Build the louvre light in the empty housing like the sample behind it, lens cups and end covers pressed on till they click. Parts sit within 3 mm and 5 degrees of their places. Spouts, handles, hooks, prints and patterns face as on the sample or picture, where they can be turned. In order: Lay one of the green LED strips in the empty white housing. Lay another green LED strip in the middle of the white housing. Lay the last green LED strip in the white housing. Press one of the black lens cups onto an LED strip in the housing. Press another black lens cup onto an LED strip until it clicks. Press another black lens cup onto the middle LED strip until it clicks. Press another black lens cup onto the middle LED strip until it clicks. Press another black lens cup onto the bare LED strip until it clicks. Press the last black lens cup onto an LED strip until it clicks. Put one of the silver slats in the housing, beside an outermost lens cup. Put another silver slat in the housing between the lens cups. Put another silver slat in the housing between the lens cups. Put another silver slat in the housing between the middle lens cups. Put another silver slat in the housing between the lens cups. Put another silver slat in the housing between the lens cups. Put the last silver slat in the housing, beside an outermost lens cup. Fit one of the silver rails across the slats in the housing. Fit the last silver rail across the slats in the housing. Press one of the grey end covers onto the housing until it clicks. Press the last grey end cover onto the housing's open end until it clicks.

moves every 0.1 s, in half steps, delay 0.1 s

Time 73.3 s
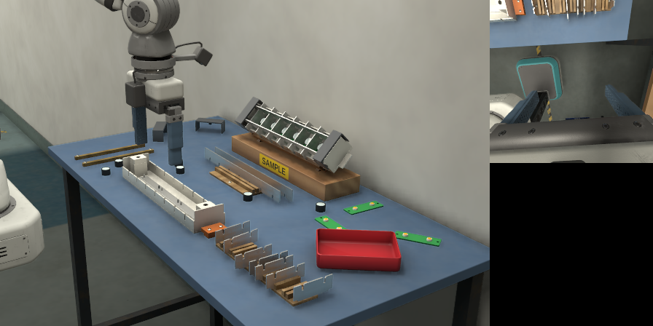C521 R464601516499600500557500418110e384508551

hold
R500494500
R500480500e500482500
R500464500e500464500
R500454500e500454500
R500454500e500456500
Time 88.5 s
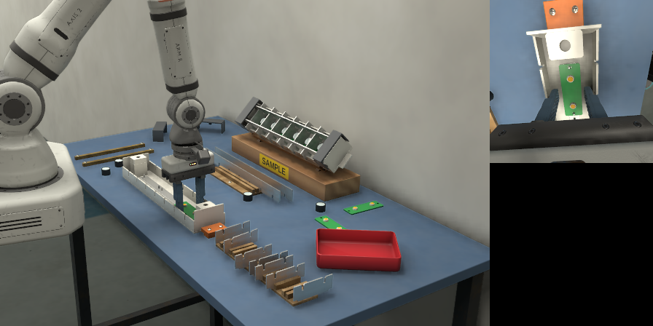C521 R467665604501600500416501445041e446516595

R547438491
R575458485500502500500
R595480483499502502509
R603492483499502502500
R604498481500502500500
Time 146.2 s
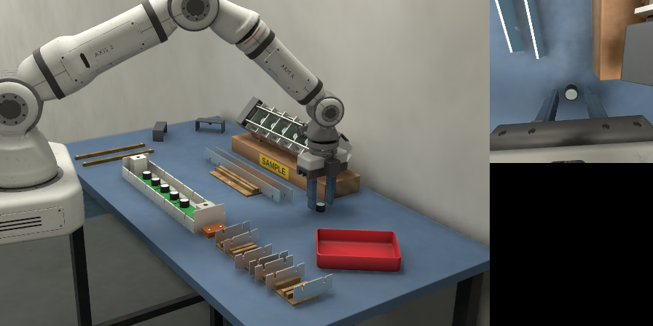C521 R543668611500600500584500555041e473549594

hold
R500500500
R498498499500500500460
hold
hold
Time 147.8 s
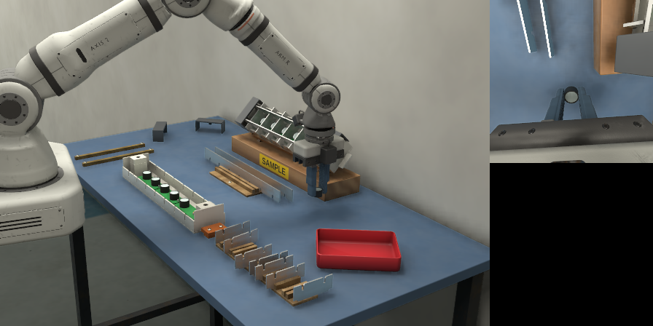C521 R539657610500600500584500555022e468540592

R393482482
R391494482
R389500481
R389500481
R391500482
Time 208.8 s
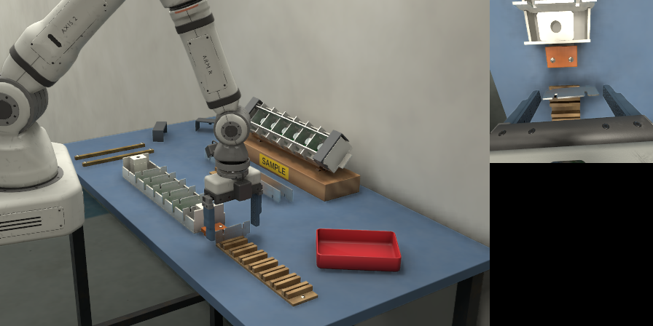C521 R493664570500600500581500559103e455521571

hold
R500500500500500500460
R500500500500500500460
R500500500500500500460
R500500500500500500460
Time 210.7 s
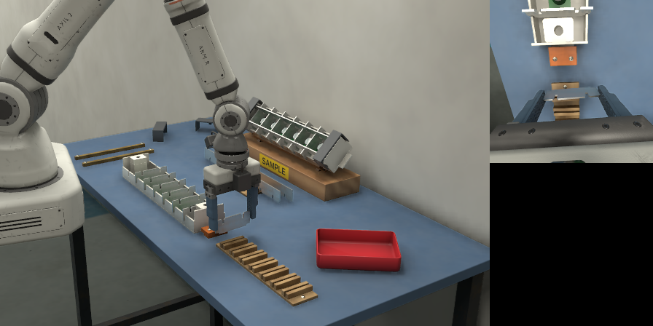C521 R493657571500600500581500559086e450517571

R453456567500502500500
R441474585
R437490590
R437498590
R437500592502502501500
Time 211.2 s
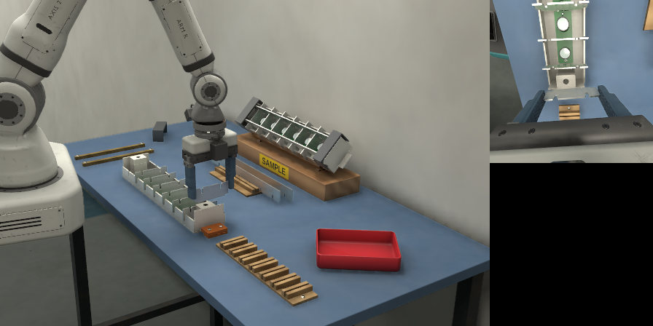C521 R479649590501600499581500558086e437508581

R437500592
R437500592502502501500
R437500592
R437500592
R437500592502502501500
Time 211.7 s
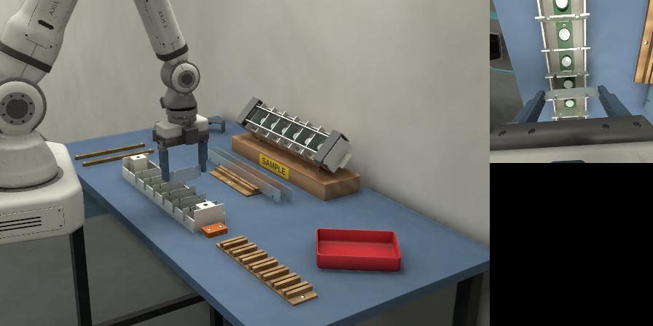C521 R463649614501600499582500557086e429506594

R437500592
R437500592
R437502592501502502500
R436502594
R437504592502502501500
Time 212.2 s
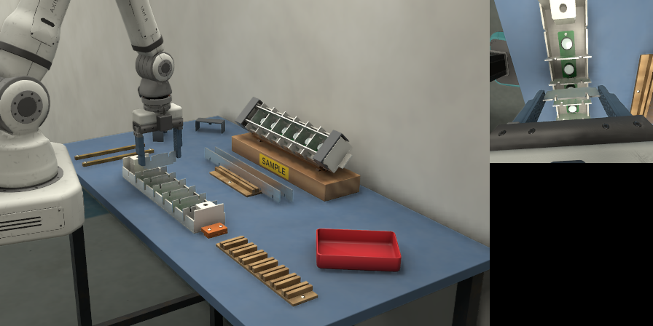C521 R446649637500600499583500556086e420506607

R440512587
R448524576
R466532550
R484536524
R498524508
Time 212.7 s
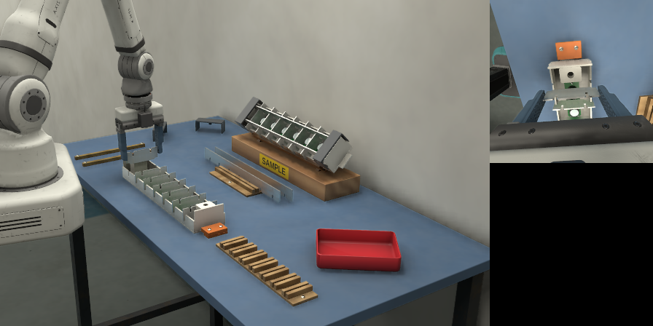C521 R433655655501600500583500555086e414510621

hold
hold
hold
R501508498
R501516498
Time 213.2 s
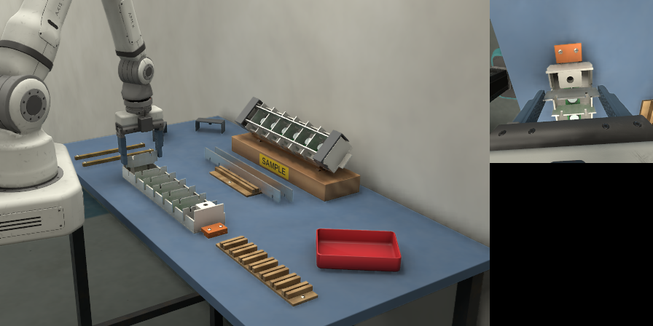C521 R433657656501600500583499555086e415512624

R502518499
R502516501
R500514500
R500514500
R500514500
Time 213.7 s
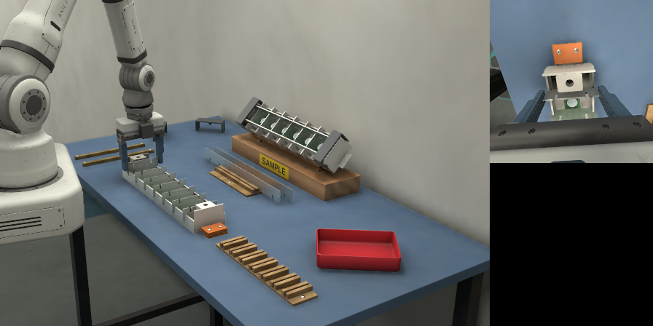C521 R433661656501600500583499555086e417515627

R500512500
R500508500
hold
hold
R500502500500500500510
hold
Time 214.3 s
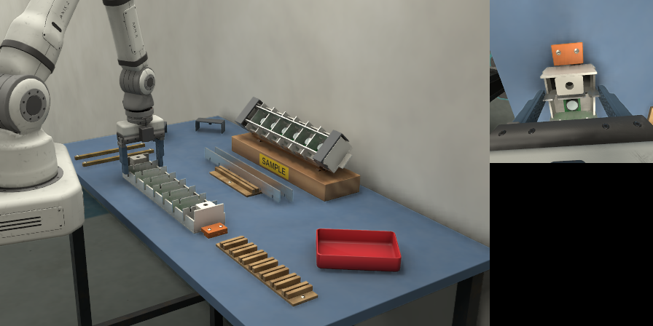C521 R433663656500600500583500555086e418516628

hold
hold
R499490498
R498474499
R509454497
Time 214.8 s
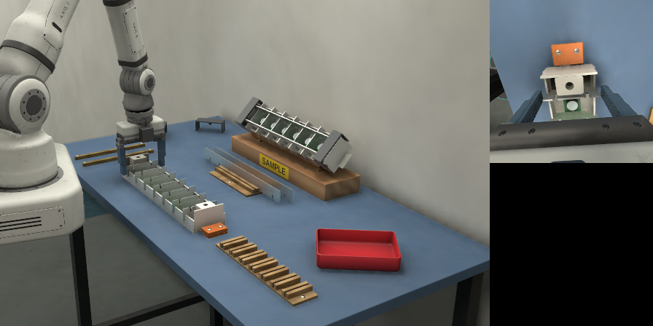C521 R433663655500600500583500555096e418516628

R530438492
R557440484
R584460477
R600482474500500500460
R604492473500500500460
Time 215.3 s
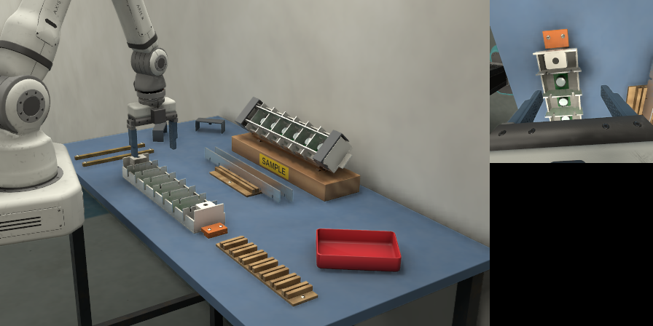C521 R444650652500600500583500555096e418509616

R604496473501500498460
R605498471
R607498472498500499460
R607498472498500499460
R604496473499500498460
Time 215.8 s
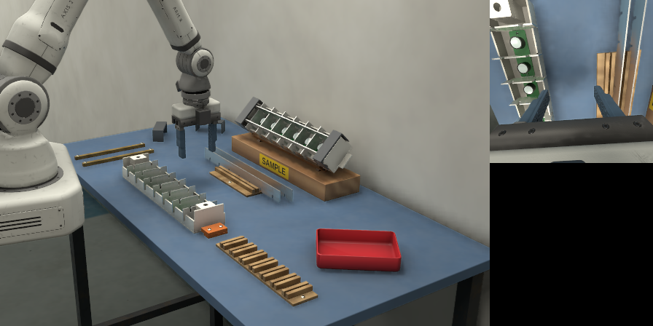C521 R472649645500600500583500555069e432513611

R604496473501500498460
R605498471500500500468
R605500471
R602502474
R595506474
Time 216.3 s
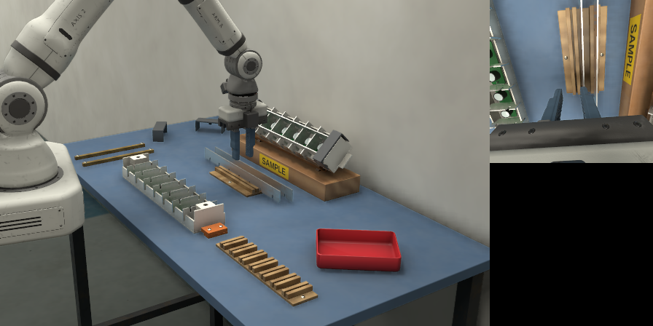C521 R500648638499600500583501555024e446521607

R577514479
R548524487
R521522494
R507510498
hold
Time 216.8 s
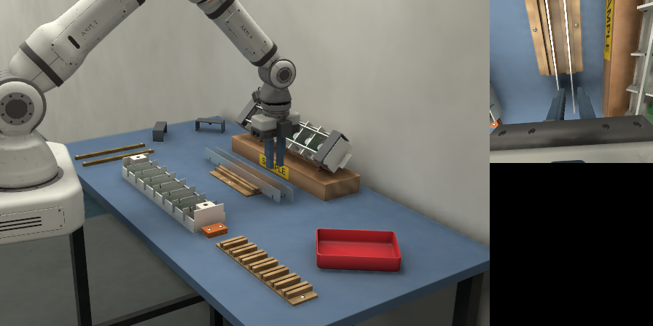C521 R517652634499600500583500555019e456530605

hold
hold
hold
R492502512
R481504528
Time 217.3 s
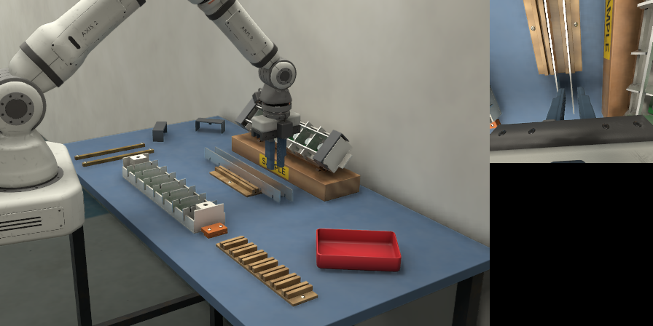C521 R517653634500600500583500555019e456530605

R469506549
R460508563
R454518570
R458530564
R473540542
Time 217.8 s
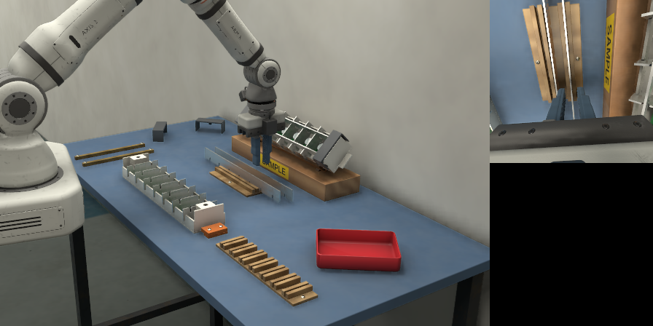C521 R508656648500600500583500555019e453530613

R488542517
R497534503
R499522502
R499510502
hold
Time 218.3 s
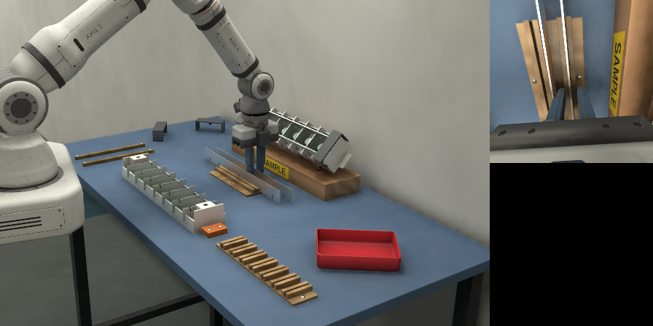C521 R505665652500600500583500555019e454536618

hold
R501500498500502500481
hold
R500500500500500500500
hold
hold
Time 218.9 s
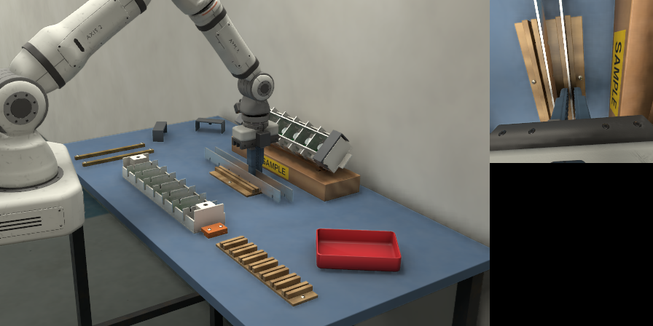C521 R505665652500600500584500554005e454536618

hold
hold
hold
R500486500
R498472499
R497456497
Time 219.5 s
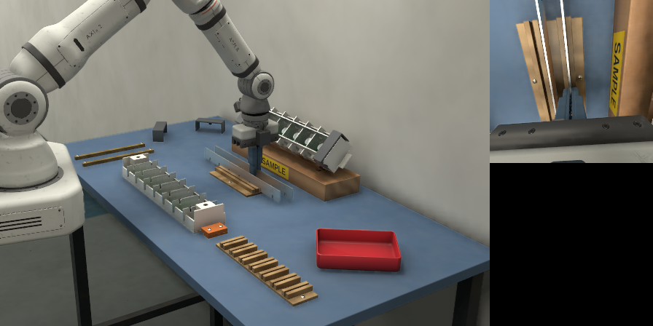C521 R505663652500600500584500555001e454535618

R490446493
R469444478
R444448462
R427464451
R418480446
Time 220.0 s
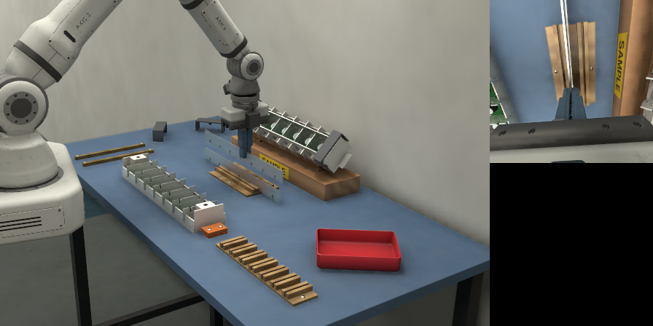C521 R497650647500600500584500555001e446524613

R417490444
R417494444
R415496443
R417500444
R422506447
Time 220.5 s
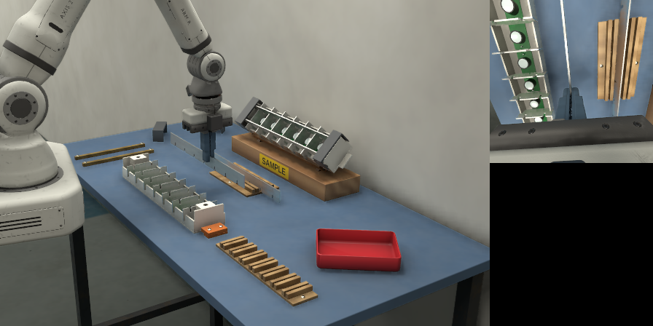C521 R475648632500600500584500555001e434511604

R433514453
R455524470
R477528485
R491518495
R499506498
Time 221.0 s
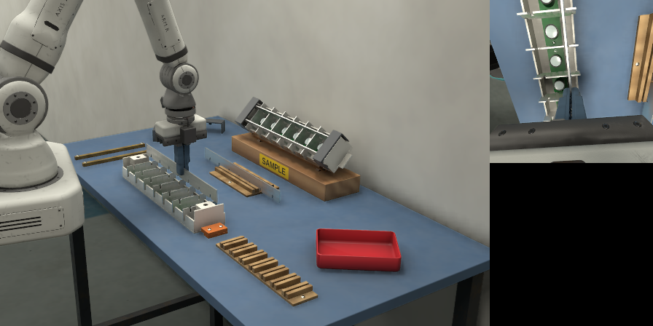C521 R462653623500600500584500555001e430509602

hold
hold
R499508502
R497516503
R497518503
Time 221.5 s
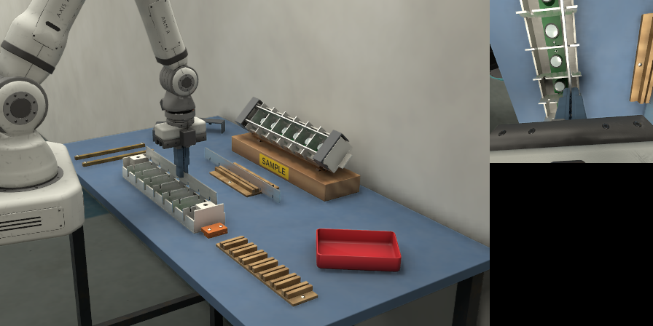C521 R462654623500600500584500555001e431509603

R499516502
R500516500
R500516500
R500516500
R500514500
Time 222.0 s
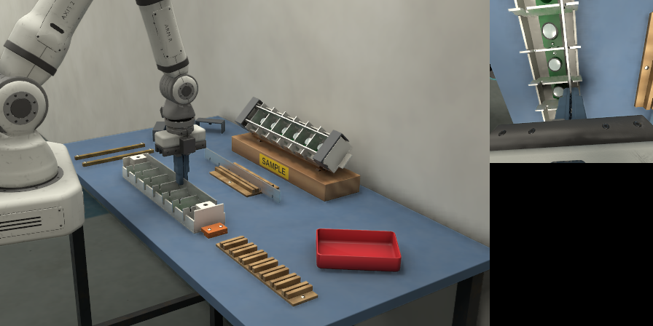C521 R461659623500600500584500555001e435512605

R500508500
hold
R500502500
hold
R500502500500500500511
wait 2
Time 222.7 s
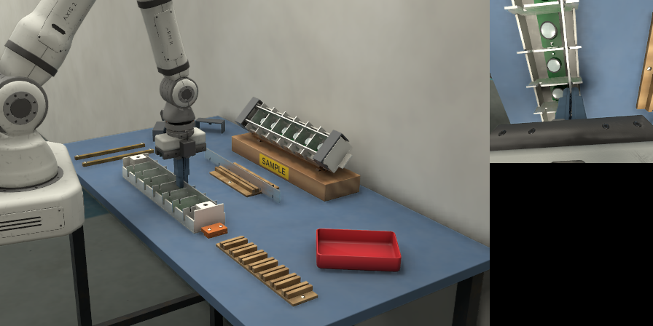C521 R461660623500600500584500555001e436514606

hold
hold
hold
R500496500
R500484500
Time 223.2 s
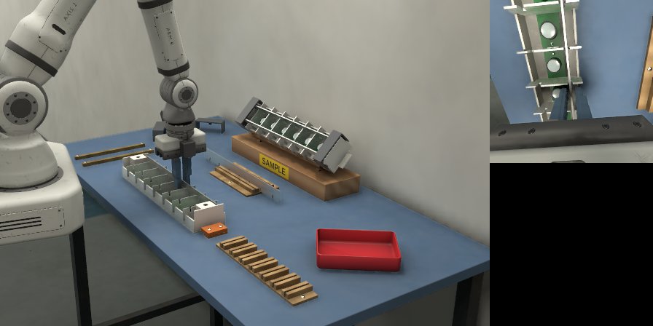C521 R461661623500600500584500555012e437514606

R502468501
R520454508
R544450520
R570464532
R585480536500500500506
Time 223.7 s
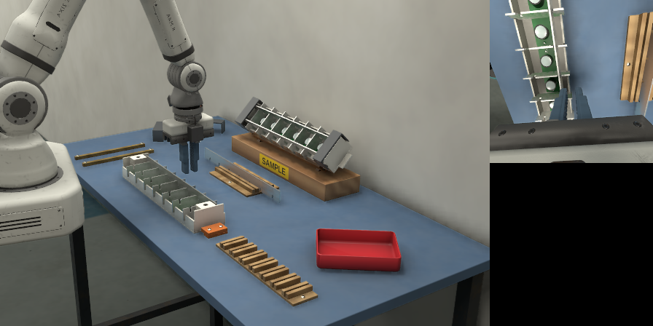C521 R468651626500600500584500555012e432510603

R595490533
R599492524
R600494514
R601496505
R595500497
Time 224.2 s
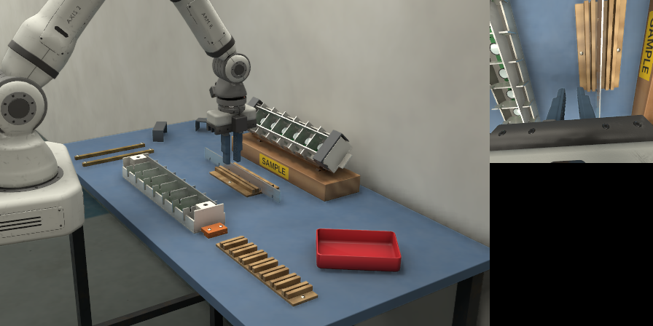C521 R493649633500600500584500555018e441516604

R583508494
R558518495
R534524498
R513516500
hold
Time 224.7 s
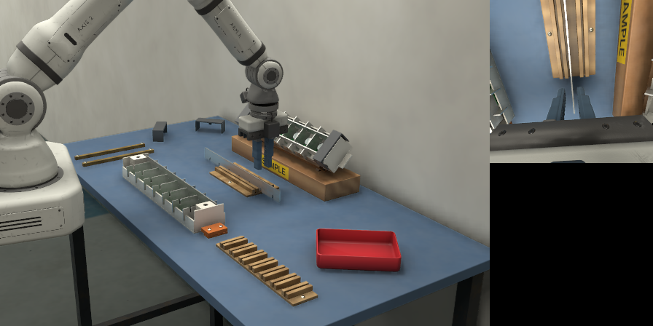C521 R510653632500600500584500555018e452525604

hold
hold
hold
R492500512
R481502528
R469506547
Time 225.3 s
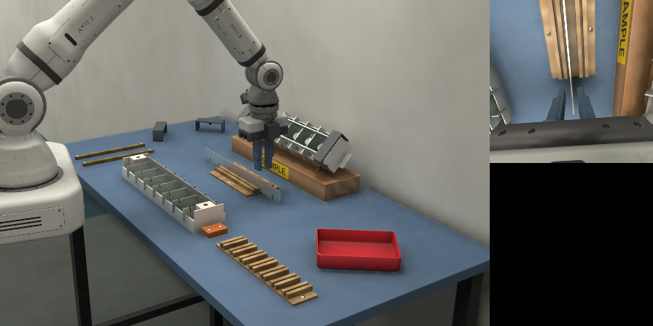C521 R509653633500600500584500555018e452526605

R460510563
R454520570500502500500
R457530566
R473540542
R488542517
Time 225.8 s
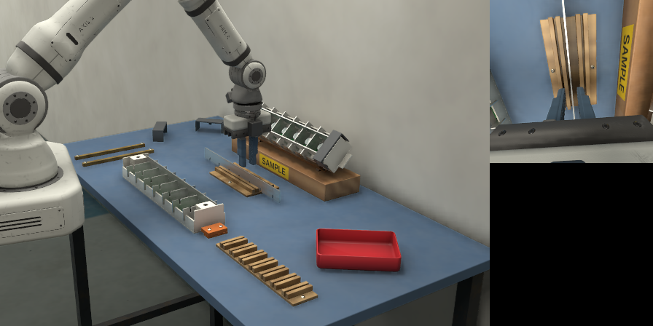C521 R499657648500600500584500554018e449528614

R497534503
R500522500
R500510500
hold
hold
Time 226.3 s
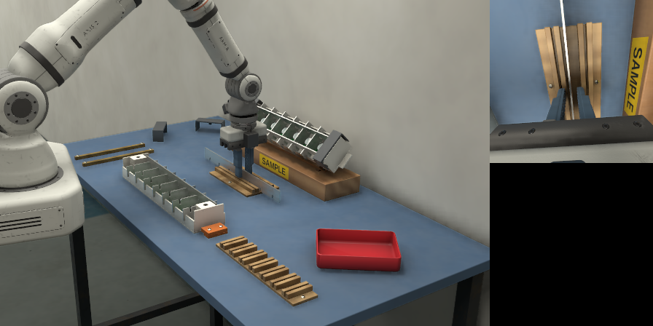C521 R498665650500600500584500554018e451532618

R500500500500500500482
hold
hold
hold
hold
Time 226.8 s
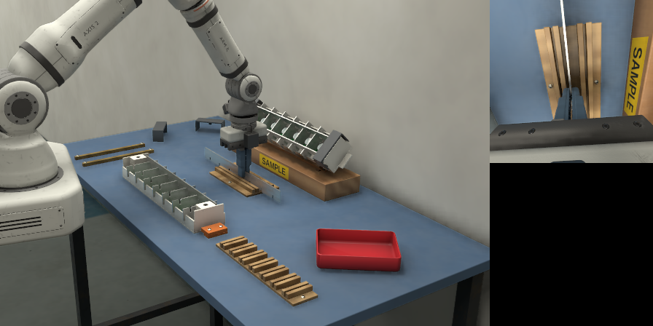C521 R498665650500600500584500554002e451532618

hold
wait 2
R498486499
R498470499
R495452496
R486442490
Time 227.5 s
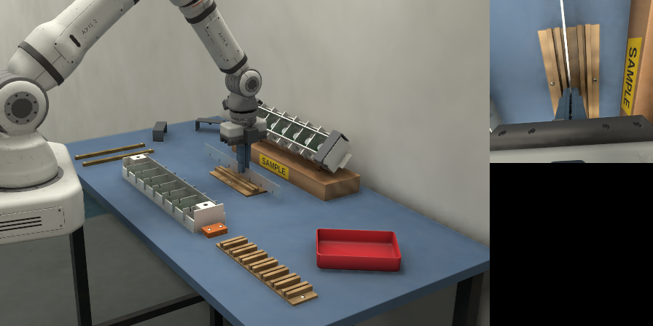C521 R498661650500600500584500554001e450530617

R462442472
R437450454
R419468442
R414484439
R415494437
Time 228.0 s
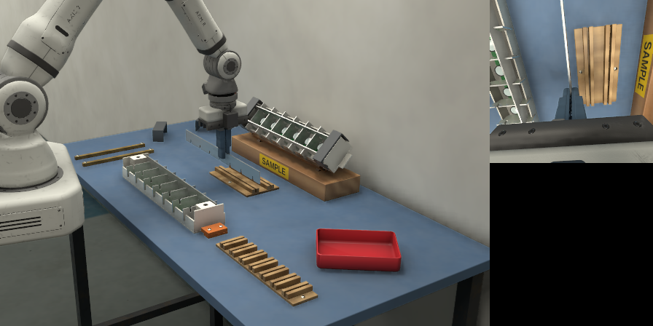C521 R483649640500600500584499554001e439517609

R415496437
R413496436
R414498439499498502500
R418506440
R426514446
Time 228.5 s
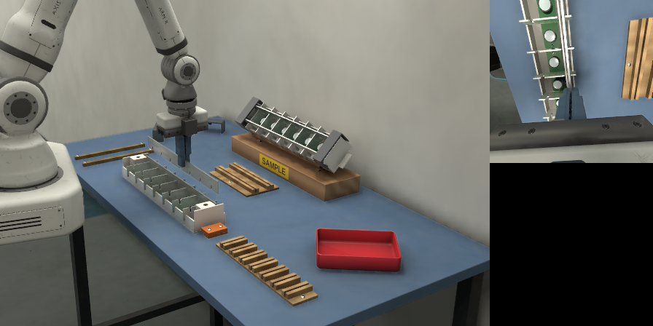C521 R461648623500600500584500555001e427507601

R450522464498500499500
R474528482
R492520493
hold
hold
